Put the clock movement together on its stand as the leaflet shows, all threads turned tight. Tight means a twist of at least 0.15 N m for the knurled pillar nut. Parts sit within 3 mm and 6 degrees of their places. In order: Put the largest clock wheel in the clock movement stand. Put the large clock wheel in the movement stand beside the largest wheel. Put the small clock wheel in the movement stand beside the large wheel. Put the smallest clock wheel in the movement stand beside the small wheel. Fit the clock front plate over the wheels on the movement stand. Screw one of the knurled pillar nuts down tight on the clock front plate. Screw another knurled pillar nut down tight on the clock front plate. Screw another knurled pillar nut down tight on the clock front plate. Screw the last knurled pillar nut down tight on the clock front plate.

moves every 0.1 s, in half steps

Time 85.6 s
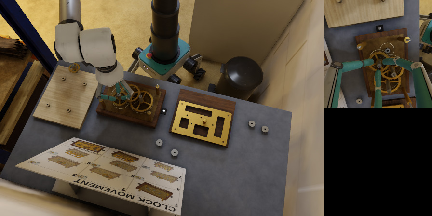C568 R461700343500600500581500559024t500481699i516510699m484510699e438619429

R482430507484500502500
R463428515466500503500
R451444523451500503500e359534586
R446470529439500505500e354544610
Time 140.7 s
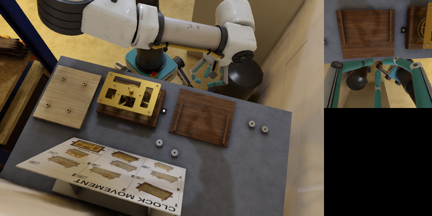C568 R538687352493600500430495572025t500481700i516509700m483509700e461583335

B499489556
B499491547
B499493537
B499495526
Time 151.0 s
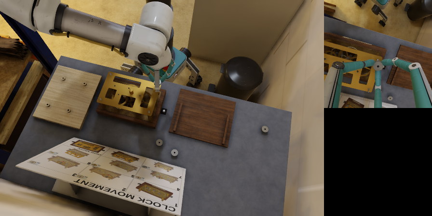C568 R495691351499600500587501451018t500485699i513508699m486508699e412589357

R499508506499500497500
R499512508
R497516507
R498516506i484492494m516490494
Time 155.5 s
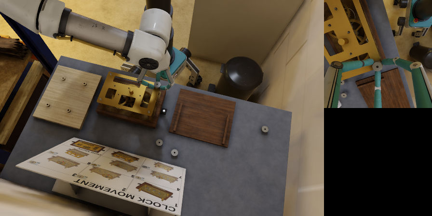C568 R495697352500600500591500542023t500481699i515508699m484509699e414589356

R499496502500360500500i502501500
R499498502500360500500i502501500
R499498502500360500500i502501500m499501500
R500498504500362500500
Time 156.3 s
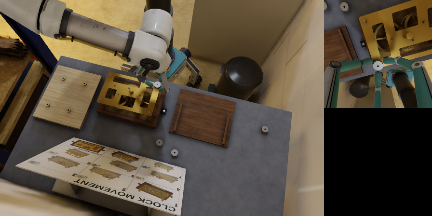C568 R495697352499600501443499582030t500478699i518510699m481511699e414589356

R498498504500360500500
R500496504500360500500
R501498503500360500500
R501498503500362500500
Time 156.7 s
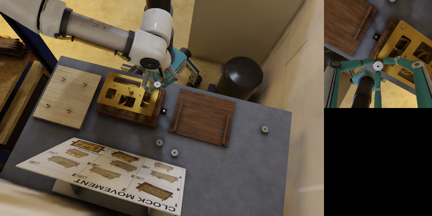C568 R495697352499600500403499524030t500478699i518510699m481511699e414589356

R501498503500362500500
R498498504500360500500e497498503
R498498504500360500500e494498504
R498496504500360500500e494498504
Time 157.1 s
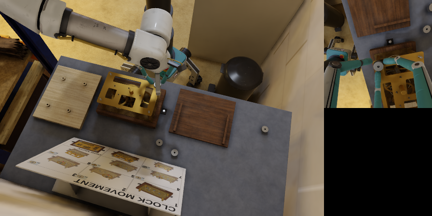C568 R495697352499600500416499445030t500478699i518510699m481511699e414588356

R500496504500360500500e494498504
R500498504500360500500e494498504
R500498504500360500500e494498504
R499498502500360500500e494498504
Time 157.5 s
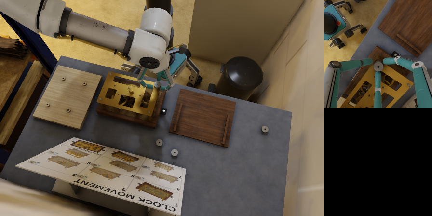C568 R495697352500600500493500400030t500478699i518510699m481511699e414588356

R499498502500360500500e494498504
R501498503500362500500t500502500i499499500m502499500e497498503
R500498504500362500500t500504500i497498500m504498500e497498503
R500496504500368500500t500504500m504498500e497498503
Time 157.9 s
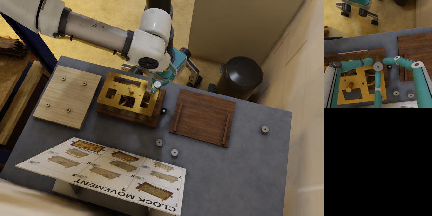C568 R495697352500600500568500427027t500480699i517510699m483510699e414588356

R501496503500406500500t500504500i497498500m504498500e497500503
R501496503500450500500t500504500i497498500m501500500e497500503
Rt500504501i497499501e497500503
Rt500499500i496498501m500501500e497498503
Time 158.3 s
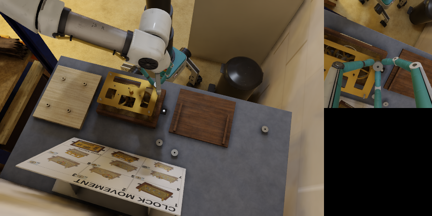C568 R495697352500600500592500461021t500483700i514508699m484509700e414588356

Rt500504498i496498498m506497498e497498503
Rt500509497i491495496m512493496e497498503
Rt500510497i491495496m513492496e497500503
Ri491495496m511493496
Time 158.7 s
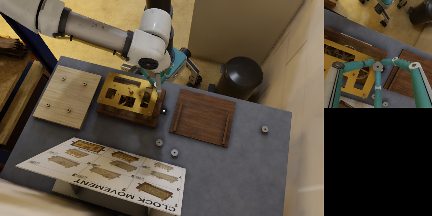C568 R495697352500600500592500461019t500484699i513507699m486508699e414588356

R500498504
R500498504500508500500i490495496m510493496
R500498504500544500500
R500498504500588500500
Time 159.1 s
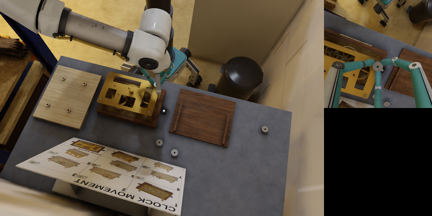C568 R495697352500600500589500455019t500484699i513507699m486508699e414588356

R500498504500622500500
R498498504500636500500
R498498504500638500500t500509497m510491496
R498498504500638500500
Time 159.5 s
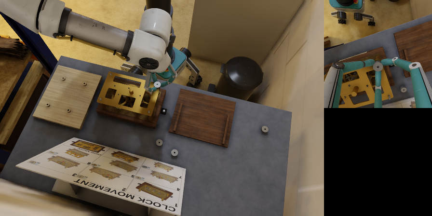C568 R495697352500600500535500406019t500485699i513507699m486509699e414588356

R498496504500638500500i489494496m511490496
R498496504498640499500t500509497i487493495m512490495
R498496504498640499500t500511497i486492495m513489495
R500498504500640500500i485492494
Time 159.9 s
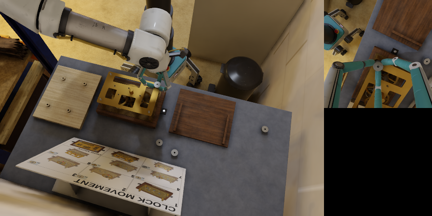C568 R495697352500600500465500406018t500485699i514507699m486509699e414588356

R500498504500638500500t500511496m513489494
R500498504500638500500i484492494
R500496504500638500500m513488494
R500496504500640500500
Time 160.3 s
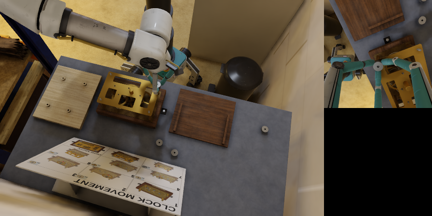C568 R495697352500600500404500471018t500485699i514507699m487508699e414588356

R500496504500640500500
R500496504500640500500
R500496504500638500500
R500496504500638500500
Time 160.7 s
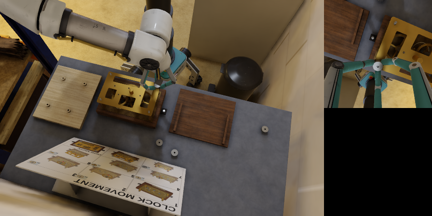C568 R495697352499600500414499550018t500484699i514507699m486507699e414588356

R500496504500638500500m512490495
R500496504500640500500
R500496504500640500500
R500496504500640500500
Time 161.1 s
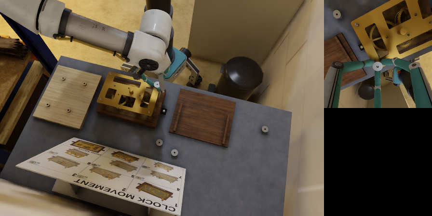C568 R495697352500600501478499597018t500484699i513507699m486507699e414588356

R500496504500638500500
R500496504500638500500
R500496504500638500500
R501496503500640500500
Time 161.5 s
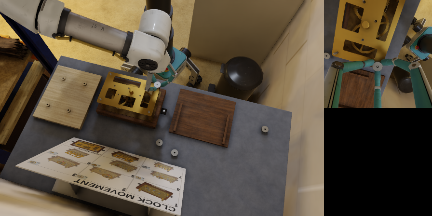C568 R495697352500600501556499583018t500484699i513507699m485507699e414588356

R501496503500640500500i487492495
R501496503500632500500t500509497i490494496m510492496
R500496504500596500500t500503499i496498499m503497499
R500496504500548500500t500499500i500501500m499500500
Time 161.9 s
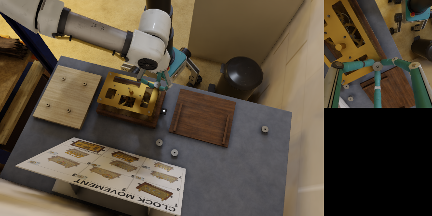C568 R495697352501600501597499522019t500484699i513507699m485507699e414588356

R501496503500476500500t500499500i501501500m499501500
R499496502499416502500t500498500i501501500m499501500
R499498502499378502500t500498500i502501500m498501500
R500498504500364500500t500497500
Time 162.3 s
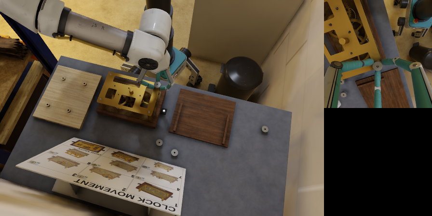C568 R495697352500600501590499543023t500481699i515508699m484508700e414588356

R500498504500362500500t500499500i502501500
R500498504500360500500i502501500m499501500
R499498502498360499500t500499500i502502500m499501500
R499498502500360500500i502501500
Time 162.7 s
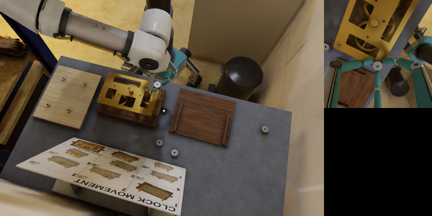C568 R495697352500600501531499595027t500480699i517510699m482509700e414588356

R498498504500362500500
R500496504500362500500
R501498503500360500500m500501499
R501498503500360500500
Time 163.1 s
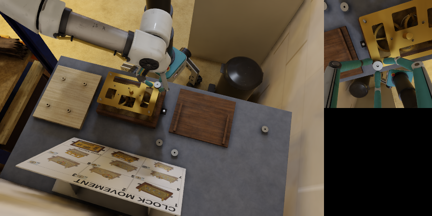C568 R495697352500600501443499582030t500478699i518510699m481510700e414588356

R498498504500360500500m500501500
R500496504498360499500
R500496504498360499500
R500498504500360500500e497500503
